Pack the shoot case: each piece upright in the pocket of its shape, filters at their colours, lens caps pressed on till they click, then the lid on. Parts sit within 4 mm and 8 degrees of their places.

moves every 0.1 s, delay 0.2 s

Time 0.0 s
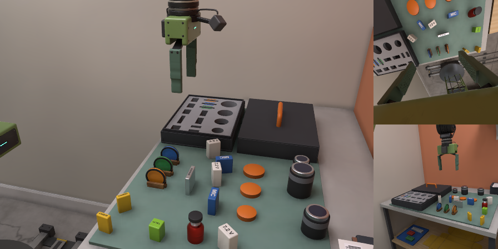C527 R502563428500600500473500404104e402444440

hold
B500503506
B500510520
B500517534
B501519538
B501514528
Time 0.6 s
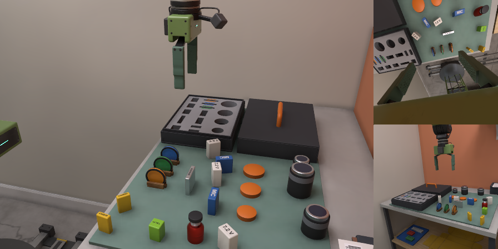C527 R505563443500600500478500403104e404444449

hold
hold
hold
hold
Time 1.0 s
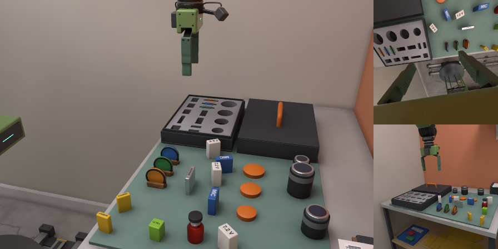C527 R506563456500600500483500402104e405444458

hold
hold
R508503497500499500494
R518507494500499500489
R530513490500498500500
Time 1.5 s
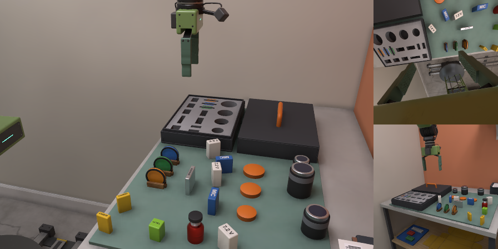C527 R506563456500600500483500402104e406444457

R538515488500498500494
R544518486500498500500
R545520485500497500494
R545520484500497499500
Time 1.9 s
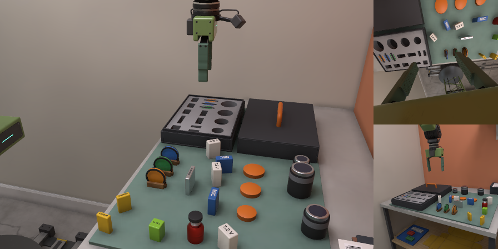C527 R520569451500600500485500401087e420454455

R546521484500497499494
R545521485500497500500
R544522485500497500494
R544524485500497499500
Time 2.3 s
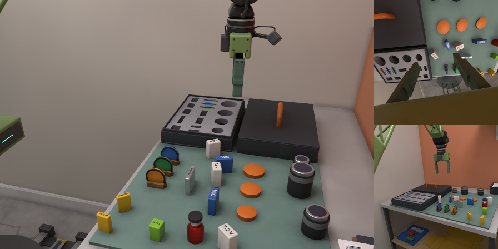C527 R540577445499600500490500400076e438468451

R544525485500498499494
R543526486500498499500
R542528486500497499495
R539532487499497499500
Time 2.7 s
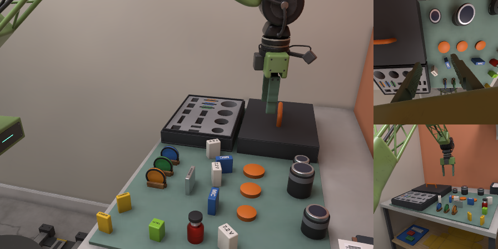C527 R559587438499600500494500400064e454486447

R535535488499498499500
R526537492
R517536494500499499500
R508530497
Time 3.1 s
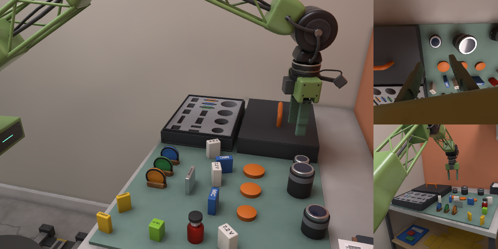C527 R575601433500600500497500400059e467506444

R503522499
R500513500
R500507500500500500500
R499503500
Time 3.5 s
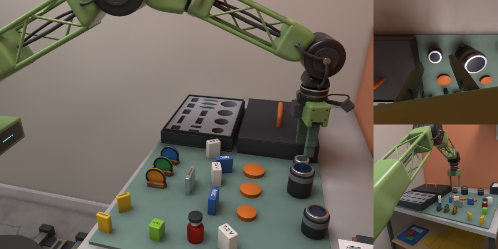C527 R579613432500600500498500400059e470512443

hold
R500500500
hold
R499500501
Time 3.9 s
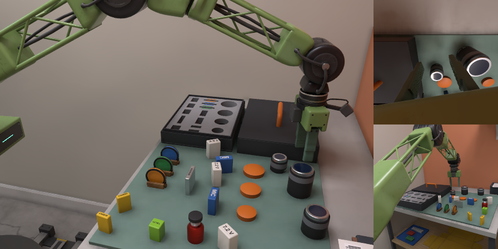C527 R578615432500600500498500400059e470512443

R493498502
R486496503
R477496505
R471500507
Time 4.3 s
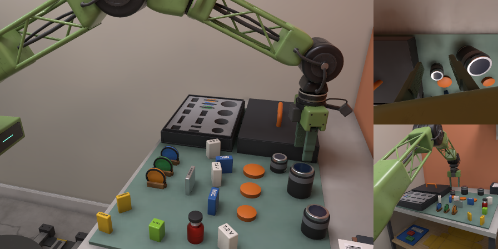C527 R576614433500600500498500400059e468508444

R475504506
R483507504
R492508502
R497505501
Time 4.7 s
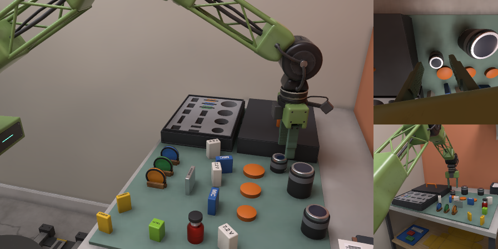C527 R566615435500600500498500400059e463499445

hold
hold
R500500500
hold
